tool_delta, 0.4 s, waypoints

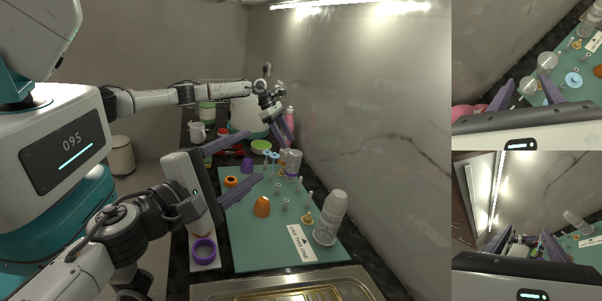R 53 235 375, 70 -1 72, 33 90 -30, 80. L 271 447 835, 51 80 -33, -54 0 -84, 68. Base. Camera 589, 1 51 86, 100 -3 0

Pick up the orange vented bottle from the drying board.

R512523499497511521500 L500500500500500500501 B499500500
